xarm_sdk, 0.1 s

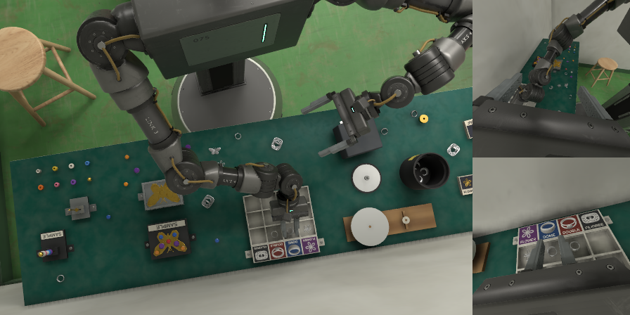R 618 61 54, 79 -9 -61, -11 -99 0, 28. L 362 155 365, 14 -89 -44, -97 -4 -22, 110. Base. Camera 476 -79 1354, -10 3 -99, 26 97 0
right.set_servo_cartesian([617.7, 60.9, 54.1, 179.8, -52.3, -6.3])
right.set_gripper_position(214)
left.set_servo_cartesian([362.4, 154.8, 365.3, -152.9, -60.6, -111.5])
left.set_gripper_position(850)
base.move(0.0, 0.0, 0.0)

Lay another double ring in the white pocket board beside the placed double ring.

right.set_servo_cartesian([614.5, 22.2, 79.9, 179.8, -52.2, -9.7])
left.set_servo_cartesian([362.5, 154.5, 365.3, -153.0, -60.6, -111.4])
base.move(-0.2, 0.0, 0.0)
